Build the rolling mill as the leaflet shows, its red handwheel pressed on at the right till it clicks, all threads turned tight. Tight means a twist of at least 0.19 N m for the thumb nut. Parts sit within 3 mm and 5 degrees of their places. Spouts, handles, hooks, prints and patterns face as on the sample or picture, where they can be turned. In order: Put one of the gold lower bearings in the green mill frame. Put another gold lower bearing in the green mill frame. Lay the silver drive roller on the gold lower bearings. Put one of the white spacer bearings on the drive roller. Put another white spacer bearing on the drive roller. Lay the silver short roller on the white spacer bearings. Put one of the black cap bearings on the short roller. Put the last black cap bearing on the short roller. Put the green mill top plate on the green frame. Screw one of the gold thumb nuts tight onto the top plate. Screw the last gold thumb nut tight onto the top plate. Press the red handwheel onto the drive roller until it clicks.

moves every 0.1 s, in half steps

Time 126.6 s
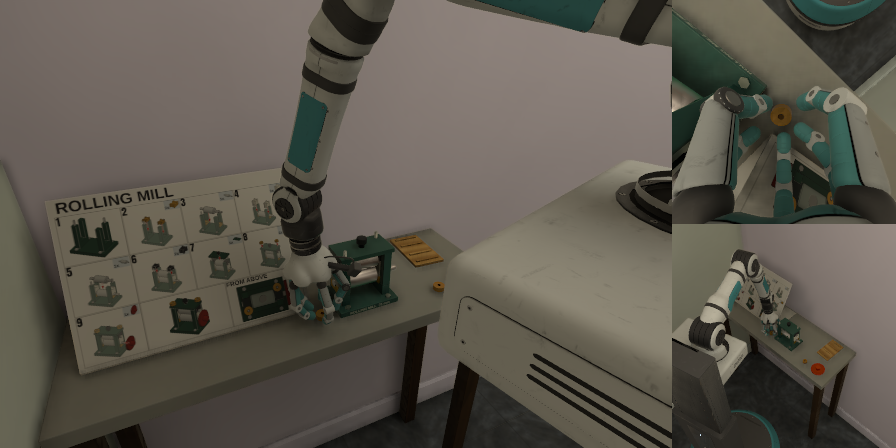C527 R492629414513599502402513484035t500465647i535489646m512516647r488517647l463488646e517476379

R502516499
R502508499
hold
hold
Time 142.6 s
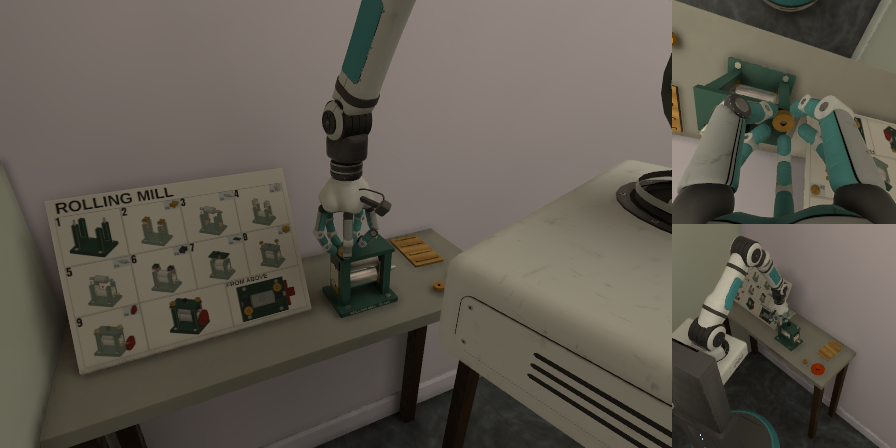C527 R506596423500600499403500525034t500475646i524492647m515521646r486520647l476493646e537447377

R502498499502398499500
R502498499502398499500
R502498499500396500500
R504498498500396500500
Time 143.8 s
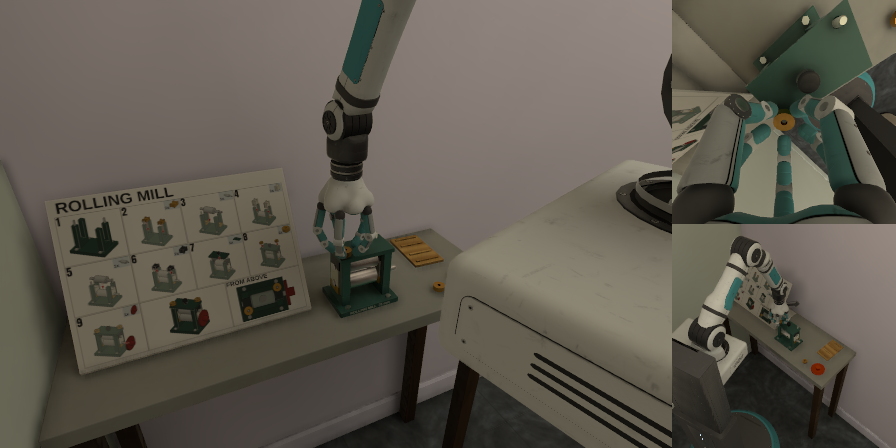C527 R506596423500600500537500407034t500475646i524492647m515521646r486520647l476493646e537447377

R502498499500500500500
hold
Rr500499500
R504504500t500504500i496502500m498498500r502497500l503501500
R504512500500504500500t500505500i495502500m497497500r503496500l504501500
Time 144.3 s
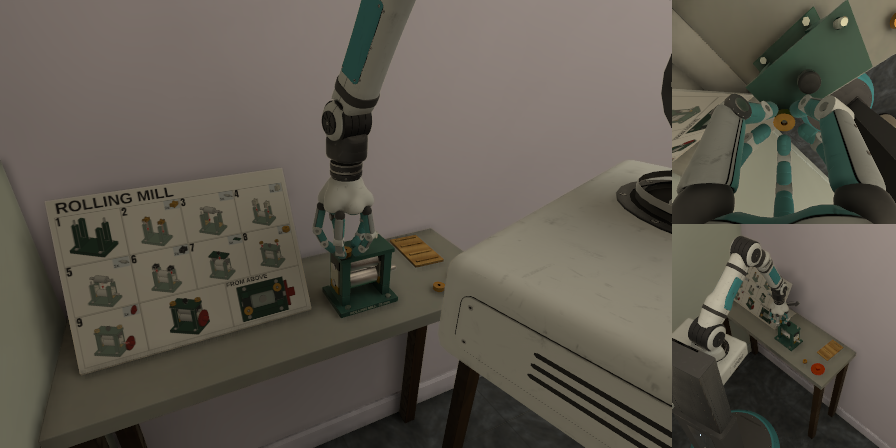C527 R506596423500600500537500407033t500476647i523492647m515520646r486519647l476493646e537448377

R503512501500506500500t500505500i495502500m497497500r503496500
R502504499500508500500t500505500i494502500m497496500r503496500l504501500
R502498499500534500500t500505500i494502500m498496500r503495500l504501500
R502498499500572500500t500500499i494502499m497496500r500500499l504501500
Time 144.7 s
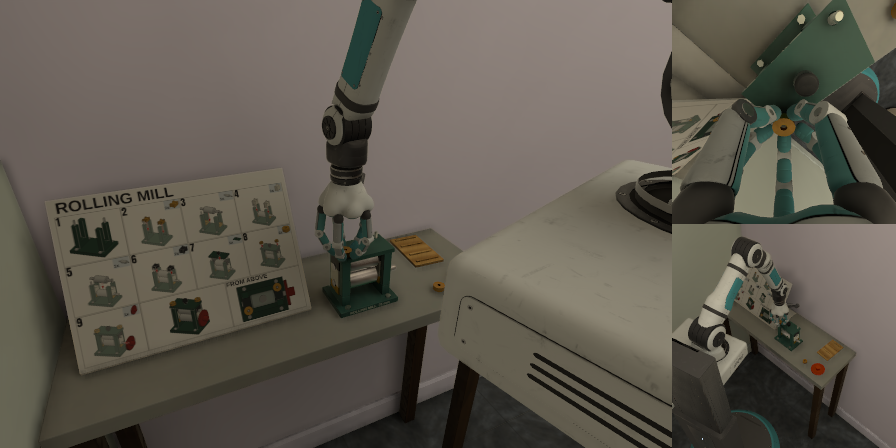C527 R506598423500600500525500403024t500481647i518494648m512517647r489516648l480494647e537449378

R502498499500596500500t500502499i497501498m499499499r502497498l501500499
R502500499500604500500t500508496i489504494m494493495r507490494l509503495
R502498499500606500500t500514493i481507488m490486490r512483489l517505490
R502498499500604500500t500517490i476508484m487482486r514479485l522506486
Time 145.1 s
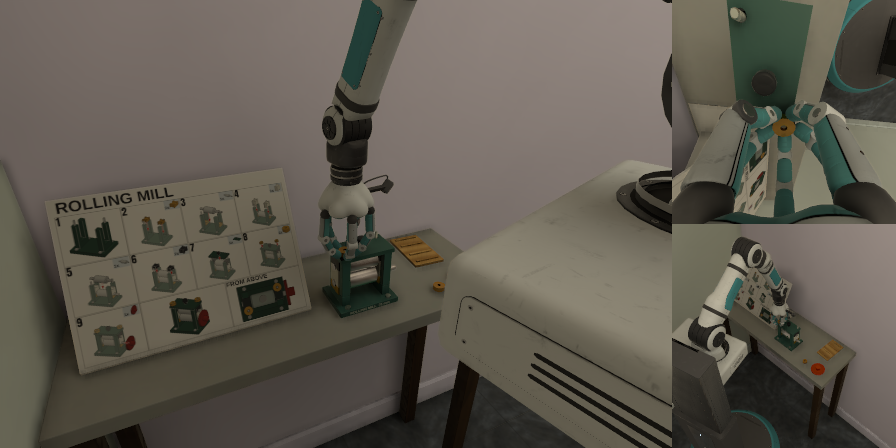C527 R506598423500600500451500413021t500482646i517494647m511515646r490516647l481495646e537449378

R502498499500604500500t500516491m487482487l521506487
R502496499500604500500i477509485
R502496499500604500500
R502496499500606500500
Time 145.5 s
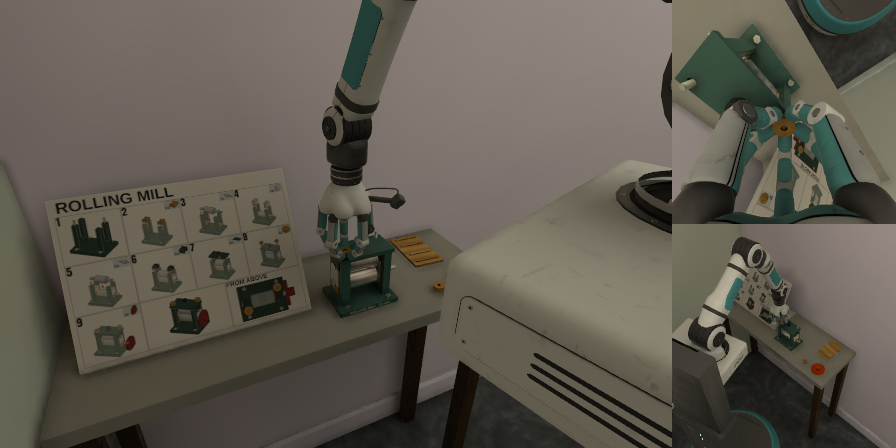C527 R506598423500600500404500473020t500483646i516494647m511515646r490516647l482494646e537449378

R502496499500606500500
R502496499500604500500
R503496501500604500500i478510486r512478486
R503496501500604500500
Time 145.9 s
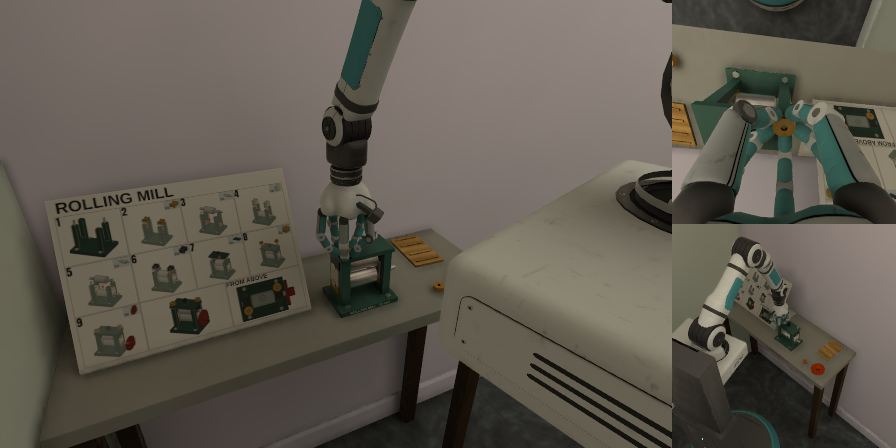C527 R506598423500600500413500549020t500483646i516494647m511515646r490516647l482494646e537449378

R503496501501604502500
R503498501501604502500
R503496501500606500500i478511485m488483488
R503496501498606501500
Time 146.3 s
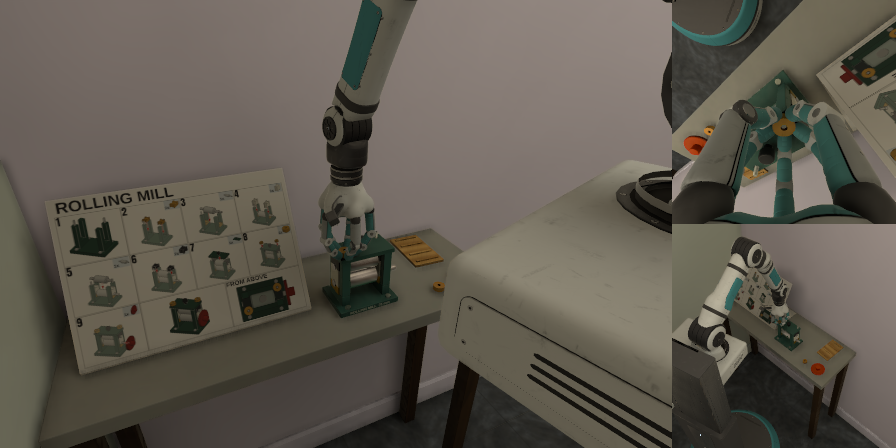C527 R506598423500600500464500593020t500482646i517494647m511515646r490515647l482494646e537449378

R503498501500604500500
R504496500500604500500
R504496500500604500500
R504498500500604500500
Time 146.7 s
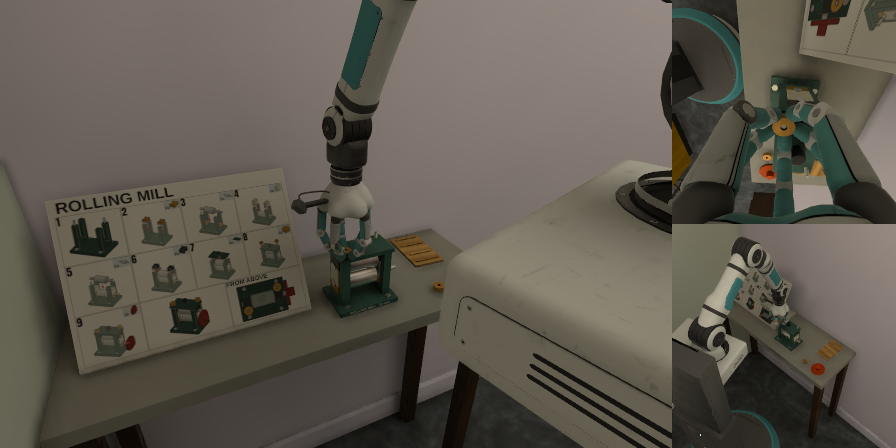C527 R506598423500600500550500586020t500482646i517494647m511515646r490515647l482494646e537449378

R504498500500604500500
R504496498500604500500
R504498498500604500500
R504498498500604500500
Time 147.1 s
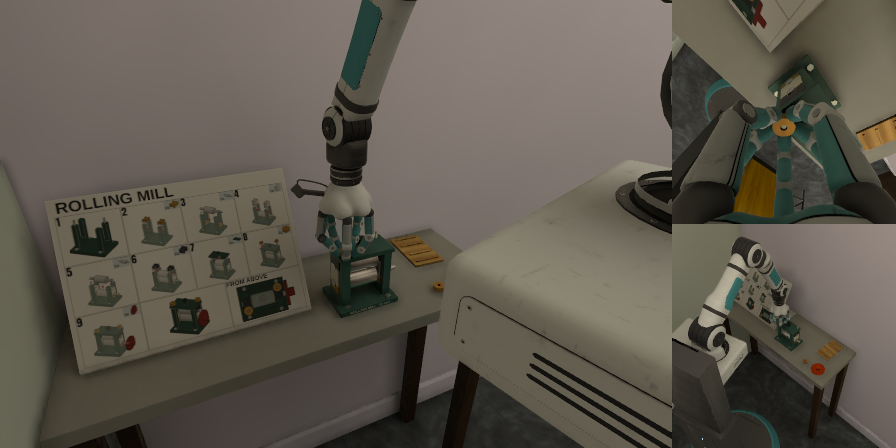C527 R506598423500600500597500525020t500482646i517494647m511515646r490515647l482494646e537449378

R504496498498606501500
R504498498498606501500
R504498498500604500500
R504496498500590500500
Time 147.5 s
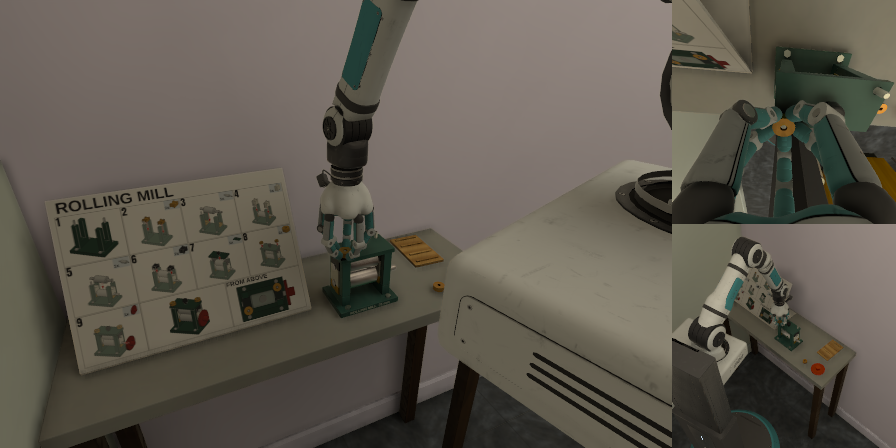C527 R506598423499600500586500449020t500482646i517494647m511515646r490515647l482494646e537449378

R504496498500552500500
hold
hold
Rt500514492i479510486m490485489r511480486l518507489
Rt500506497i490505495m495493496r505491495l508503496
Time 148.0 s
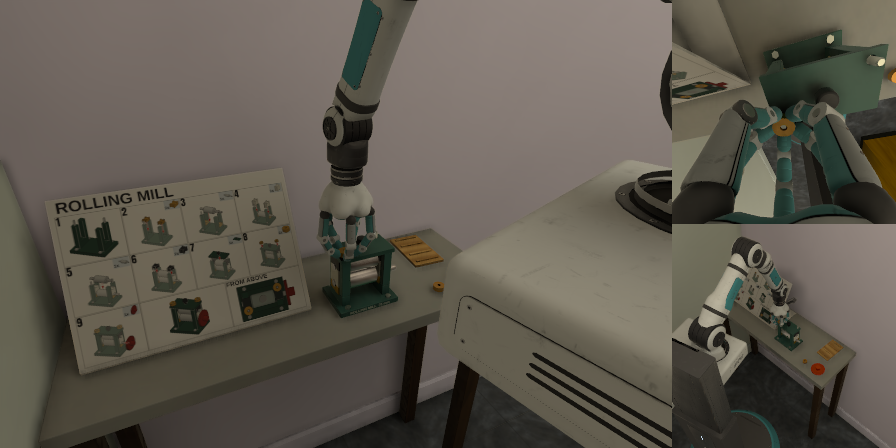C527 R506598423499600500572500430020t500482646i517494647m510515646r490515647l482494646e537449378

R502490499500496500500t500499500i500500501m500500501r500500501l501500500
R501484497500488500500i501500500m500501500r500501500l500499500
R501486497500452500500m500500499l500500499
R502490499500416500500t500500499i500500499m500500499r500500499l499500499
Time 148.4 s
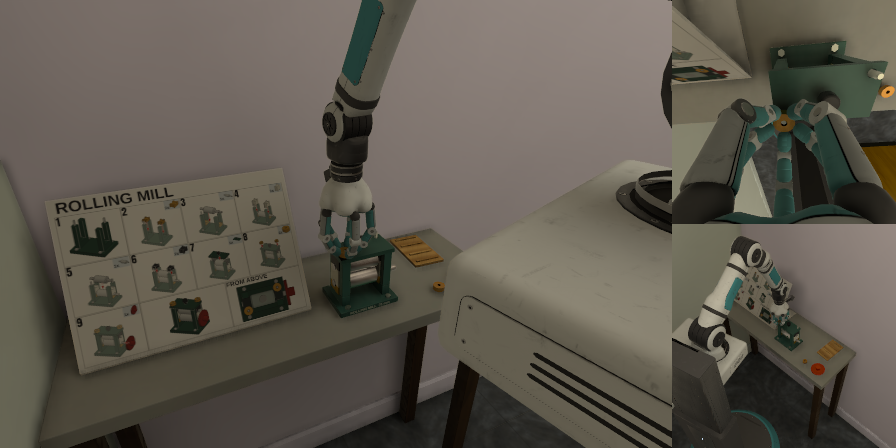C527 R506596423500600500582500443024t500480647i519494648m511516646r489516648l481493646e537448377

R502496499500398500500t500499500i501500499m501501500r499501500l498500500
R502498499500396500500t500495500i505498499m504504500r496505500l495498500
R502498499501396502500i506498499
R502498499501396502500t500496500m503503500l497499500
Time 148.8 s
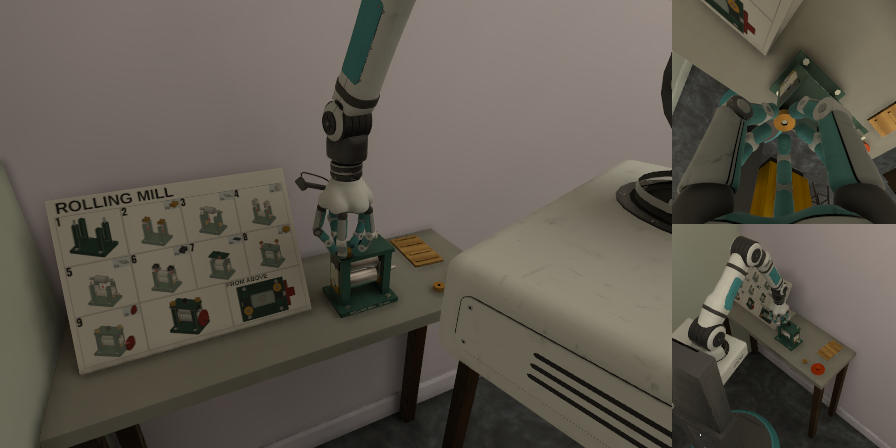C527 R506596423499600500596501526032t500476646i523492646m514519646r486520647l477492646e537447377

R504498498500394500500i502499500m501502501l498500501
R502498499500394500500
R502500499500396500500r500500499
R502500499500396500500
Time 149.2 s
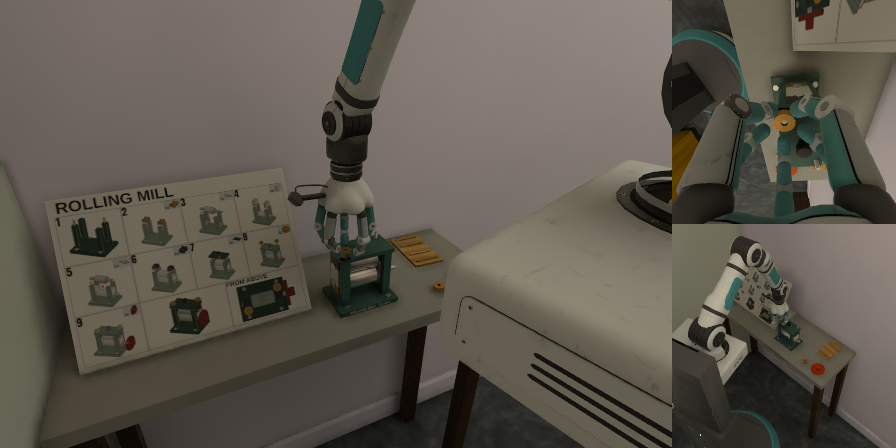C527 R506596423500600500549500587034t500475646i524492647m515521647r485521647l476492647e537447377

R502498499501394502500
R502498499501394502500
R504498498500396500500
R502498499500396500500
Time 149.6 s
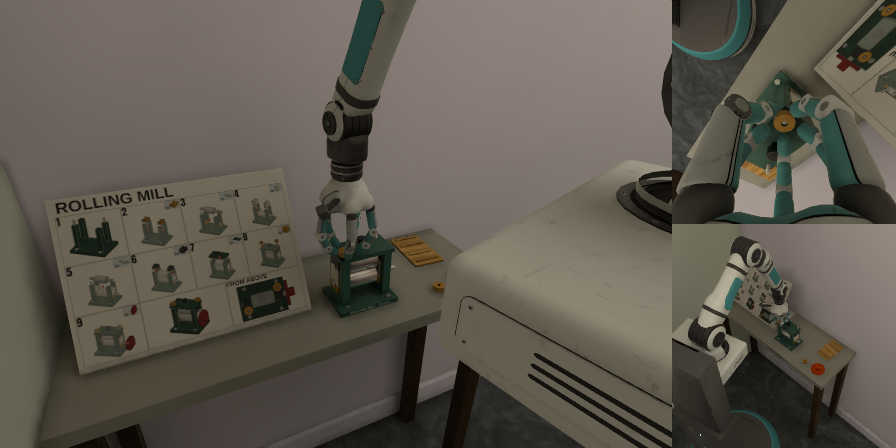C527 R506596423500600500472500596034t500475646i524492647m515521647r485521646l476492647e537447377

R502498499500396500500
R502498499500396500500
R502498499501394502500
R503498501501394502500
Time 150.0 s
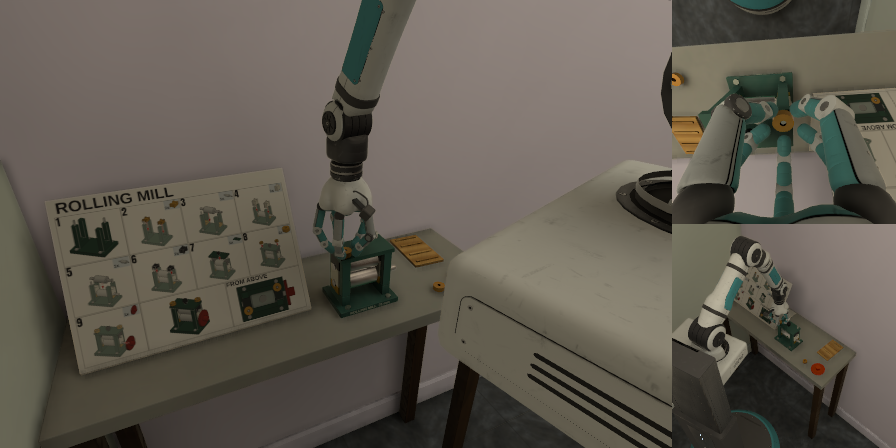C527 R506596423499600499412500547034t500475646i524492647m515521647r485521646l476492647e537447377

R504498500502396499500
R502498499502396499500
R501498497500396500500
R502498499500396500500
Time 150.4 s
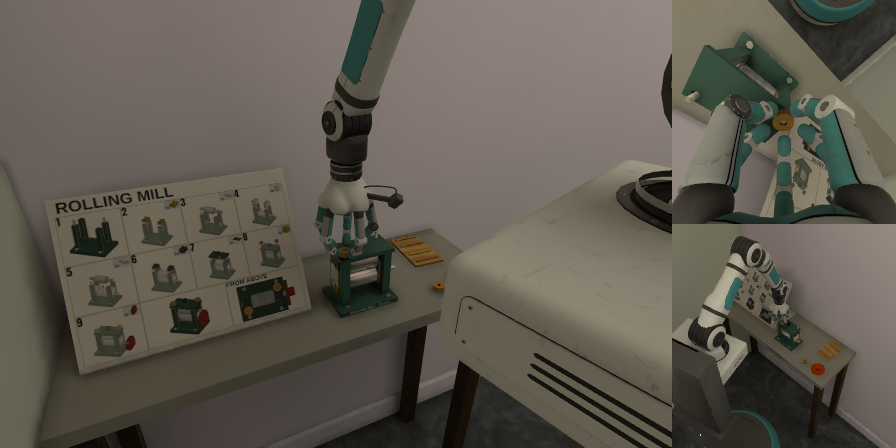C527 R506596423500600500402500480034t500475646i524492647m515521647r485521646l476492647e537447377

R502500499501394502500
R502498499501394502500
R504498498500396500500
R504498498500396500500
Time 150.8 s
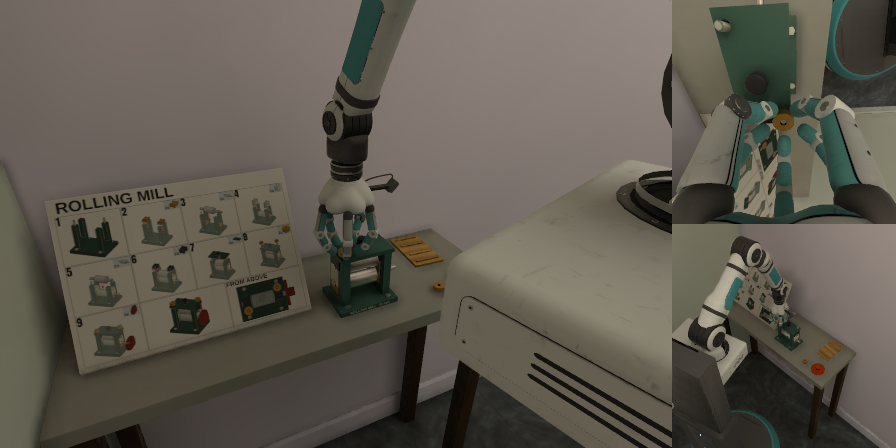C527 R506596423500600499454499411034t500475646i524492647m515521647r485521646l476492647e537447377

R502498499500394500500
R502498499503394501500
R502498499501396502500
R502498499500424500500
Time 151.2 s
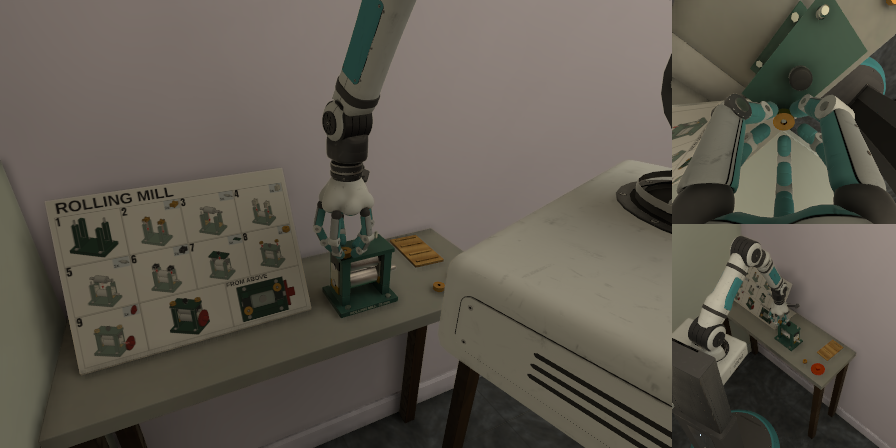C527 R506596423500600500529500404034t500475646i524492647m515521647r485521646l476492647e537447377

R503498501500466500500
hold
hold
R502500499
R502508499500502500500t500504500i497502500m498497500r502497500l504501500
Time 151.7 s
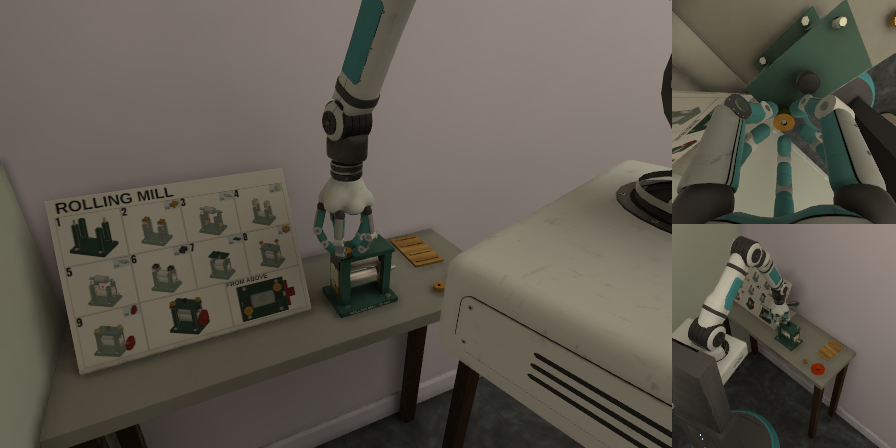C527 R506596423500600500536500407034t500475646i524492647m515521647r485521646l476492647e537448377

R502514499500504500500t500505500i496502500m497496500l505502500
R502510499500506500500i495502500m497496500r502496500l505502500
R502502499500514500500t500505500i495502500m497495500r502496500l505502500
R504498498500550500500t500505500i495502500m497495500r502496500l505502500
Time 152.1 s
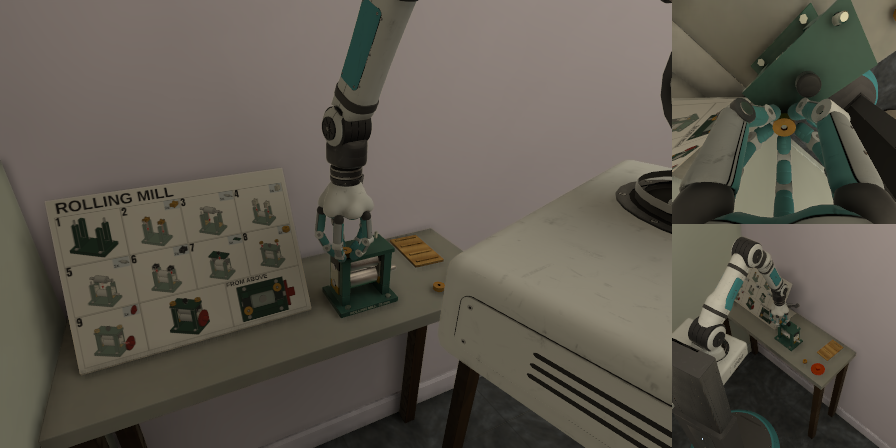C527 R506598423500600499530500405025t500480647i520494647m512517647r487517646l481494647e537449378

R504498498500586500500t500499500i495502500m500499500r503496500l501500500
R504498498500600500500t500502499i498501499m498498499r501499500l503500499
R501500497500604500500t500508496i491503494m493491494r505493495l511503494
R502500499500606500500t500514493i483506489m488484489r510486490l519505489
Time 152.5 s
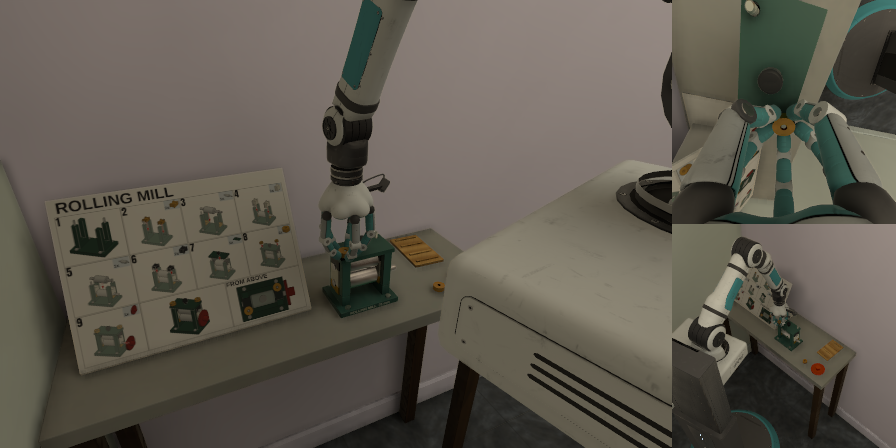C527 R506598423500600500461500408022t500481647i518493647m511515647r489515647l481495647e537449378

R502498499500604500500t500517490i478508485m485480485r513482486l525507484
R502498499500604500500i479508486m486481486l524507485
R502498499500604500500t500516491
R502496499500604500500
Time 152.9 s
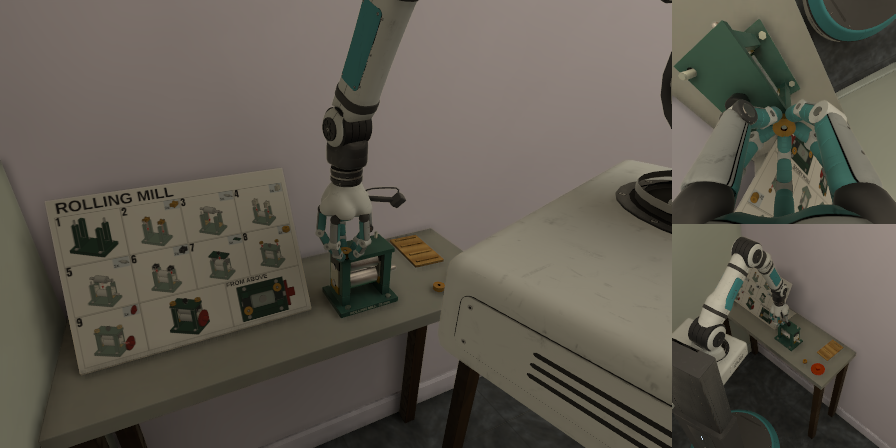C527 R506598423500600500411500454020t500482646i517493646m511515647r490515646l483495647e537449378

R501496497498606501500i480509487r511482487
R502496499498606501500
R502496499500604500500
R502496499500604500500
